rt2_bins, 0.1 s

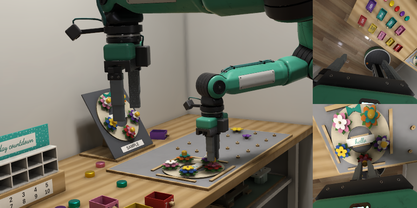R 356 -173 60, 0 0 -100, -42 -91 0, 16. L 467 363 310, 0 0 -100, 0 -100 0, 110. Base. Camera 236 1246 483, 19 -96 -18, -98 -19 -4

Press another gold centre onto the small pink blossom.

0 128 128 127 128 128 128 255 128 128 128 128 128 128 0 128 128 128
